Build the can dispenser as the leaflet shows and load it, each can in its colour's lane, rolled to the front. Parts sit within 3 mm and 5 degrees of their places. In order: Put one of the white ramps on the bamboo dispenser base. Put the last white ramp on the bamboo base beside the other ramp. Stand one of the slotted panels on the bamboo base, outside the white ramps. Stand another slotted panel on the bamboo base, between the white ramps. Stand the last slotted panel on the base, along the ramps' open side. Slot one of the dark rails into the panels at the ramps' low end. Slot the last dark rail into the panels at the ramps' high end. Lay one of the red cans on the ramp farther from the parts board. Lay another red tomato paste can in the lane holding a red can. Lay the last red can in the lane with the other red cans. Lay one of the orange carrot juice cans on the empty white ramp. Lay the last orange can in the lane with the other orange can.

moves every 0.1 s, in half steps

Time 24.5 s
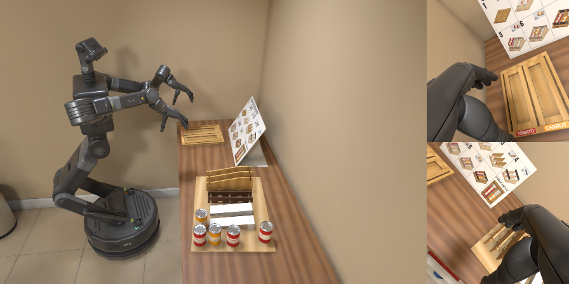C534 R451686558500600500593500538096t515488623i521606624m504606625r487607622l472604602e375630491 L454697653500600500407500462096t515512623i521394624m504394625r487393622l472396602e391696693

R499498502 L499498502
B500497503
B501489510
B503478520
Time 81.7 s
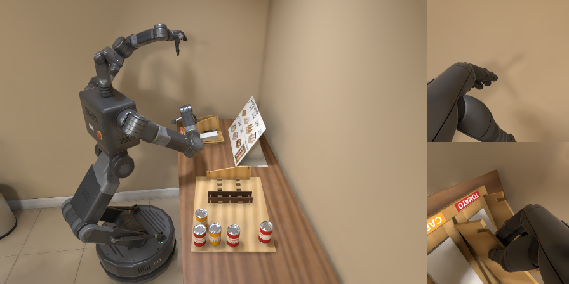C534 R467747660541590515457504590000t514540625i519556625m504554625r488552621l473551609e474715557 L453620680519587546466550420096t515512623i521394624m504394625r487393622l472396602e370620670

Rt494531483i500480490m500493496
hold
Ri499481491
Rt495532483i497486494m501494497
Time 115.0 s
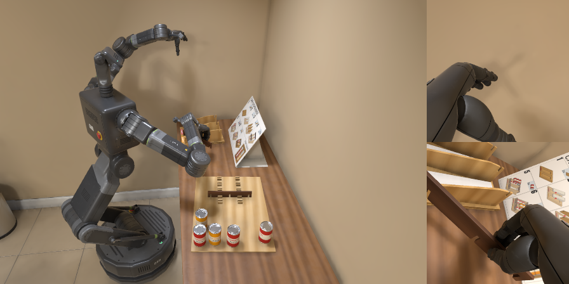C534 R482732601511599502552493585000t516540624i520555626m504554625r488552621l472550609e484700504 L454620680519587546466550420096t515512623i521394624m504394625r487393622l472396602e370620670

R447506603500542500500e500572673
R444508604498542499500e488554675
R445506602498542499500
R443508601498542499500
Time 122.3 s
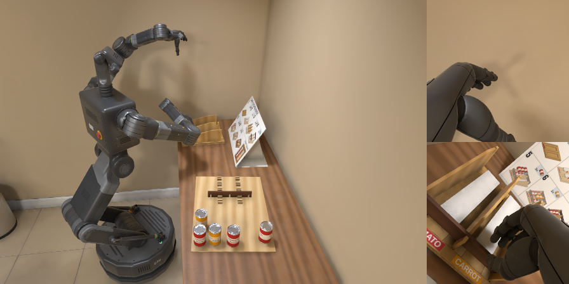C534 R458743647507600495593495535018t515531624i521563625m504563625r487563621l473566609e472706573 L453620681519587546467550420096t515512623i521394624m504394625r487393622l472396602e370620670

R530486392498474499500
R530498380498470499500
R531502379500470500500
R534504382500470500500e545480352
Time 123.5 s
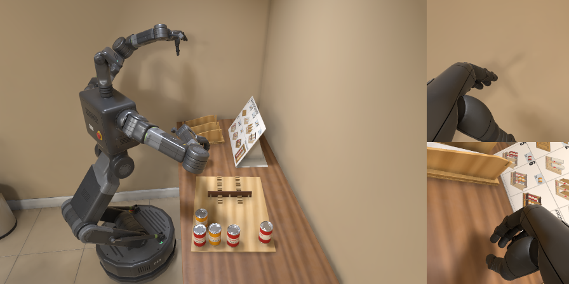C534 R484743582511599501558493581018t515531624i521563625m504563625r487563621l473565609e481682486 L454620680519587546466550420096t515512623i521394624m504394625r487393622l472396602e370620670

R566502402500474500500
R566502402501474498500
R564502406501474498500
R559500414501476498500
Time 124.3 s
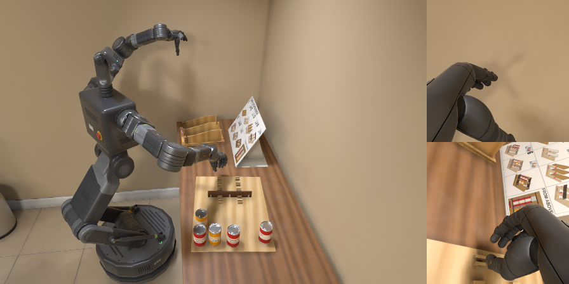C534 R507745549511599505531492595018t515531624i521563625m504563625r487563621l473565609e462661465 L453620680519587546466550420096t515512623i521394624m504394625r487393622l472396602e369620670

R546502432500480500500e484508488
R554502423501478498500e483520485
R559500414501474498500
R563500407501472498500
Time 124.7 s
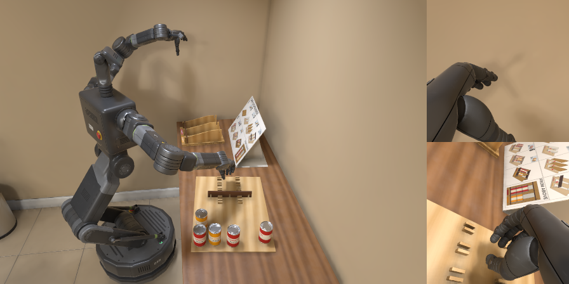C534 R518745534511599507518492598018t515531624i521563625m504563625r487563621l473565609e459663462 L453620680519587546467550420096t515512623i521394624m504394625r487393622l472396602e369620670

R561502411501474498500
R558502416499476497500
R546506436499480497500
R529514459498488499500
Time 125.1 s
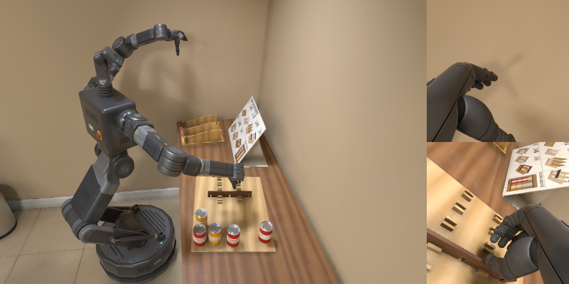C534 R529746518511599509502491600018t515531624i521563625m504563625r487563621l473565609e462666465 L454620680519587546466550420096t515512623i521394624m504394625r487393622l472396602e369620671

R513518482500494500500
R501512494
R498504499
hold
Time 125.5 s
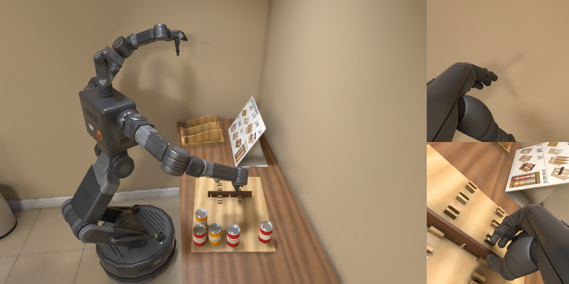C534 R531749515510599510499491600018t515531624i521563625m504563625r487563621l473565609e465668466 L454620680519587546466550420096t515512623i521394624m504394625r487393622l472396602e369620671

hold
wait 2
R498498503
hold
R498496503
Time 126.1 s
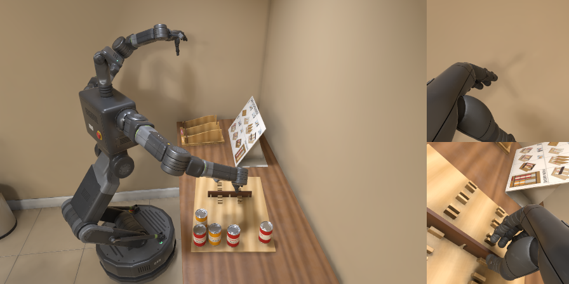C534 R531749515510599509499491600018t515531624i521563625m504563625r487563621l473565609e465668466 L454620680519587546467550420096t515512623i521394624m504394625r487393622l472396602e369620671

hold
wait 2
R497516501
R497536501
R497546501
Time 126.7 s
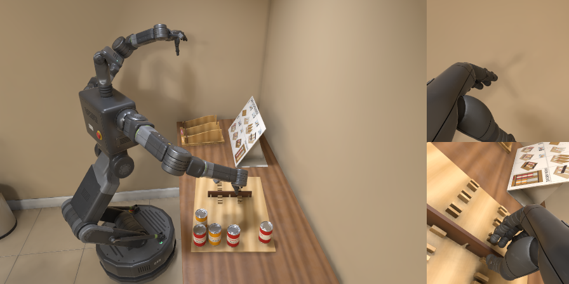C534 R531752515510599509499491600018t515531624i521563625m504563625r487563621l473565609e466668467 L453620680519587546467550420096t515512623i521394624m504394625r487393622l472396602e369620671

R499538502498500499500
R499522502
hold
hold
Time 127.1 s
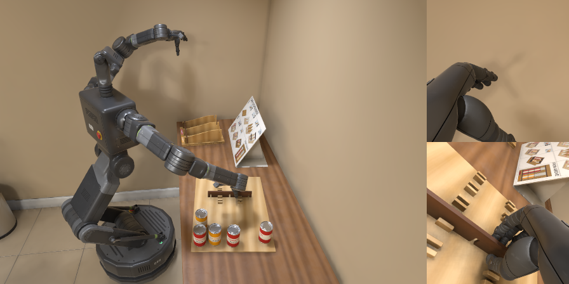C534 R531758515510599509499491600018t515531624i521563625m504563625r487563621l473565609e468669469 L454620680519587546466550420096t515512623i521394624m504394625r487393622l472396602e369620671

Rt500502500i500498500m500498500r500498500l500497500
Rt500504500i500496500m500495500r500496500l500495500
Ri500496500r500496500l500495500
Rt500504500i500495500m500495500r500496500l500495500
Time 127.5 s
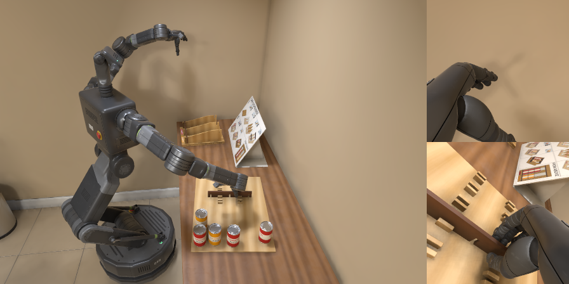C534 R531758515511599509499491600011t515534624i521560625m504559625r487560621l473561609e468669469 L454620680519587546467550420096t515512623i521394624m504394625r487393622l472396602e369620671

Rt500504500i500495500m500495500r500496500l500495500
Ri500495500m500495500r500496500l500495500
Rt500504500i500495500m500495500r500495500l500495500
Rt500501500i500499500m500499500r500495500
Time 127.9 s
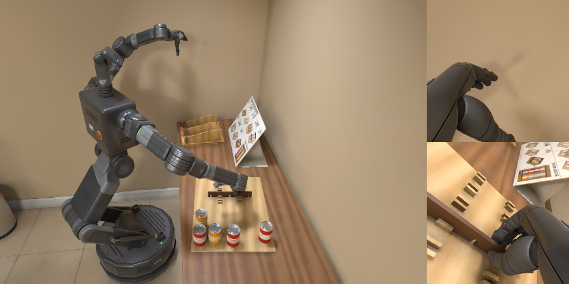C534 R531758516511599509499491600004t515537624i521555626m504555626r487555622l472555609e468669469 L453620680519587546467550420096t515512623i521394624m504394625r487393622l472396602e369620671

Rt501512496i499494497m500497498r501498499l500497500
Rt503525489i499487494m500494496r501496499
Rt504533483i498483492m500491495r501495498l501497499
hold
Ri499482492m501490495
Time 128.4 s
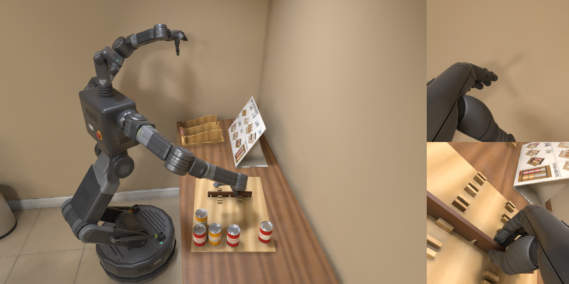C534 R531758516511599509498491600000t515539624i516554625m503554625r487554622l472553610e468669469 L454620680519587546466550420096t515512623i521394624m504394625r487393622l472396602e369620670

Rr501494497
hold
Rt504532483i494483492r501495498
R497488498
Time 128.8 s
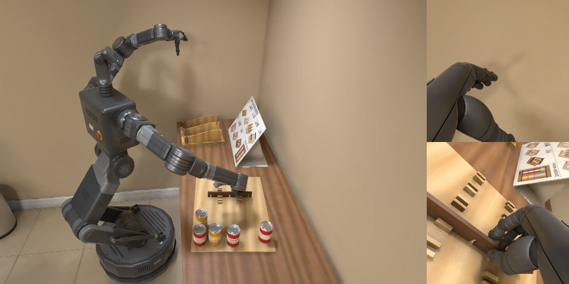C534 R531758516511599509499491600000t516538624i526553625m504554625r488554622l472553609e468669469 L454620680519587546466550420096t515512623i521394624m504394625r487393622l472396602e369620671

R497472498
R497452501
R498440503
R494440525502506501500
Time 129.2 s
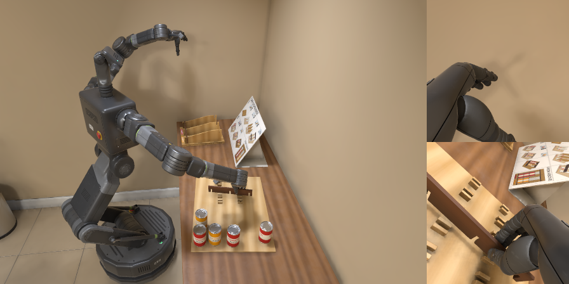C534 R531751515511599509499491600000t516540623i518555626m504553625r488551621l473551609e465668467 L454620680519587546466550420096t515512623i521394624m504394625r487393622l472396602e369620671

R491448558501514503500t502530484i502479490m500492496
R487454588499522502500
R484456605500526500500
R482456611500528500500
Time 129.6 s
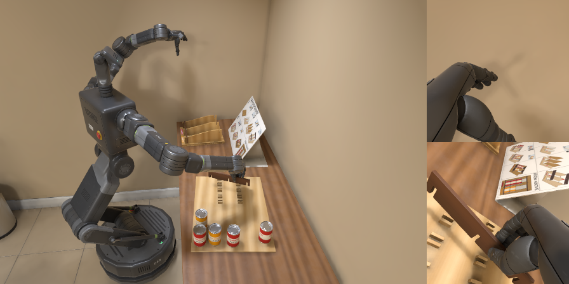C534 R529742529511599507511492599000t516540623i518556626m503553625r488550621l473550609e463666465 L454620680519587546466550420096t515512623i521394624m504394625r487393622l472396602e369620671

R480456614502528501500
R480458614502528501500
R481462612500530500500t501529485r500499500
R482464615499530502500
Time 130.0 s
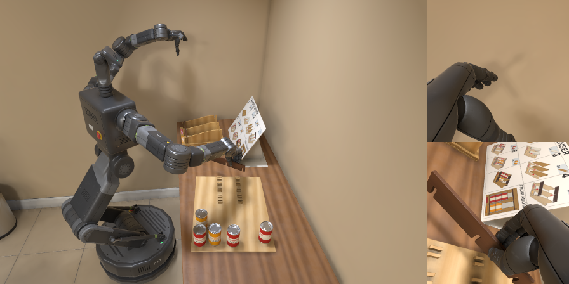C534 R525734551512599505529492595000t516540623i518556626m503553625r488550621l473550609e467667468 L454620680519587546466550420096t515512623i521394624m504394625r487393622l472396602e369620670

R481470617499530502500
R482474618500530500500t500529485i502478489
R482478618500530500500
R482482618500532500500
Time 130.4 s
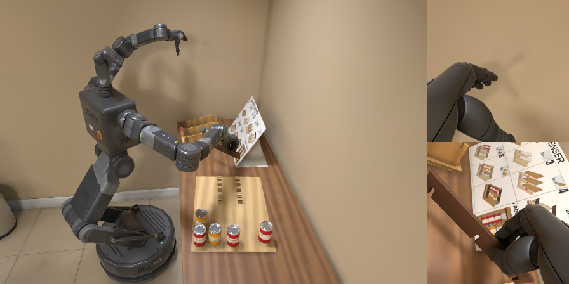C534 R522730574512599502547493588000t516540623i519556625m503553625r488551621l473550609e477672479 L454620680519587546466550420096t515512623i521394624m504394625r487393622l472396602e369620670

R482486618500532500500
R481492617501530498500e557530607
R480494619500530500500
R480496619500530500500
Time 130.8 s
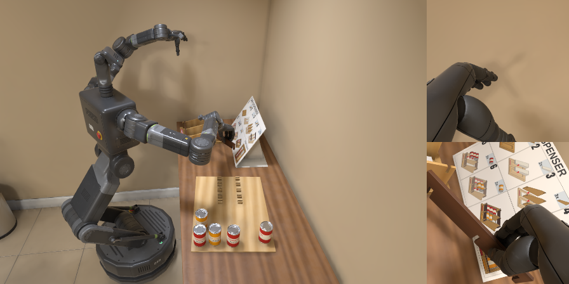C534 R518728597512599499564493576000t516540623i519556625m503553625r488551621l473550609e488679500 L454620680519587546466550420096t515512623i521394624m504394625r487393622l472396602e369620670

R480496619502530501500
R481496617500530500500
R480496619500530500500t499529485i500479490r500498499e513514641
R480496619500530500500e503508646
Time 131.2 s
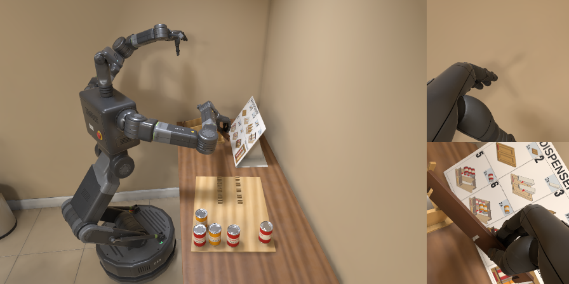C534 R515728620510599497578494562000t516540623i520556625m503553625r488551621l473550609e493683526 L454620680519587546466550420096t515512623i521394624m504394625r487393622l472396602e370620670

R478498618501530498500e490506644
R478498618500530500500e478506645
R480496619500530500500e464500644
R482496611500528500500
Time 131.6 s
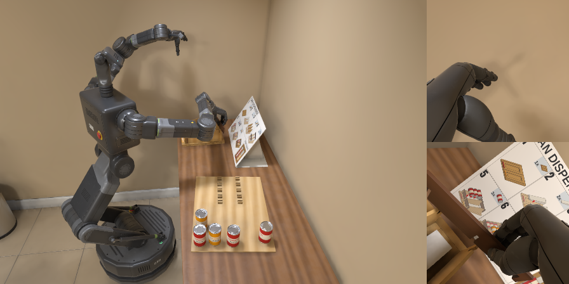C534 R511728643509599495589495545000t516540623i521555625m503553625r488551621l473551609e489684554 L454620680519587546466550420096t515512623i521394624m504394625r487393622l472396602e370620670

R481496601501524498500t498529486
R486504578501518498500
R492514544501510498500
R497518517501506498500
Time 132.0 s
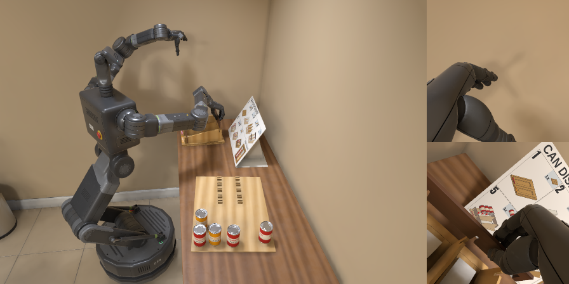C534 R509729659508599494594494532000t516540624i521555625m503553625r488551621l473551609e480684574 L453620681519587546467550420096t515512623i521394624m504394625r487393622l472396602e369620670

R499512502500502500500
hold
hold
hold
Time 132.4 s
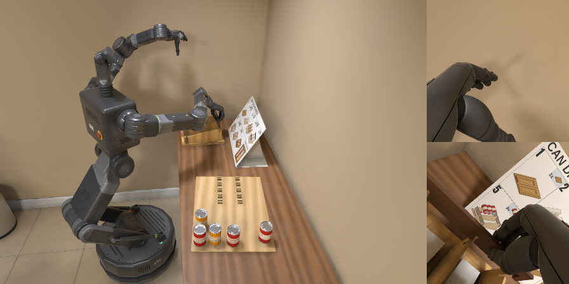C534 R509731659508599493595494532000t516540624i521555625m503553625r488552621l473551609e480685575 L453620680519587546466550420096t515512623i521394624m504394625r487393622l472396602e369620670

Rt497529485i499480491
hold
R499496497i500479490
R499496495i502477489
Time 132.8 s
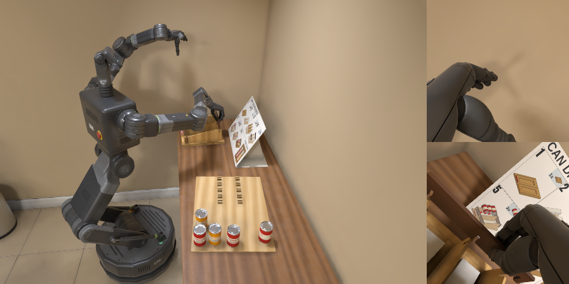C534 R509731659508599493595494532000t514540623i518556625m503553625r488551621l473551609e480685575 L453620680519587546467550420096t515512623i521394624m504394625r487393622l472396602e369620670

hold
hold
R498498499i499479490
hold
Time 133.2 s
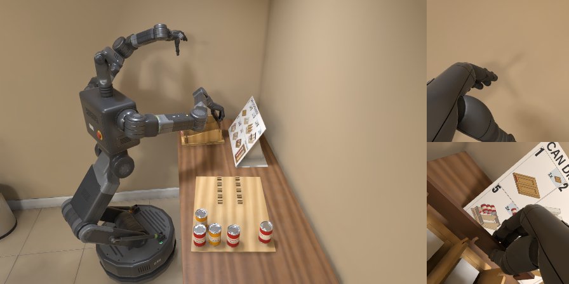C534 R509731659508599493595494532000t515539623i523555626m503553625r488552622l473551609e480685574 L453620680519587546466550420096t515512623i521394624m504394625r487393622l472396602e369620670

R498498499501500498500i498480491
R497504498502500497500i496483492
R496510500503500495500
R496514500503500495500i498481491r500496498
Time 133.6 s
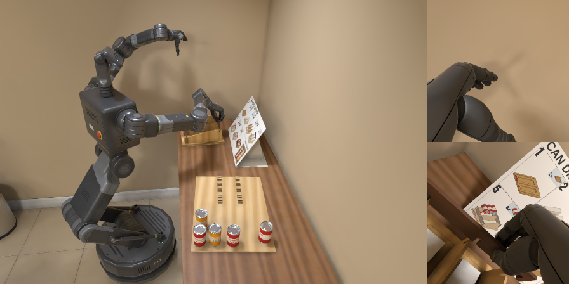C534 R508732659511599495595492531000t512540623i517555625m503554625r488552622l473551609e480686574 L453620680519587546466550420096t515512623i521394624m504394625r487393622l472396602e369620670

R498512499t502529486i502477489
R499512497
R499510497i499480491r501497499l499499500
R498512499
